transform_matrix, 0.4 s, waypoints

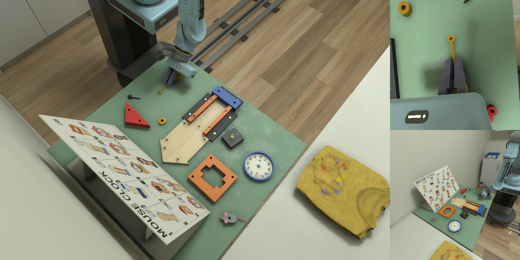R 434 -267 774, 6 -70 -71, -100 -7 -1, 4. Base. Camera 917 -676 1610, -30 35 -89, 74 67 1
matrix: 0.046 -0.997 0.057 0.434 -0.710 -0.073 -0.700 -0.267 0.703 -0.008 -0.712 0.774; gripper: 0.004
base: 0.000 0.000 0.000

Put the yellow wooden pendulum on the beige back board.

matrix: 0.046 -0.997 0.058 0.436 -0.713 -0.074 -0.698 -0.267 0.700 -0.009 -0.714 0.775; gripper: 0.000
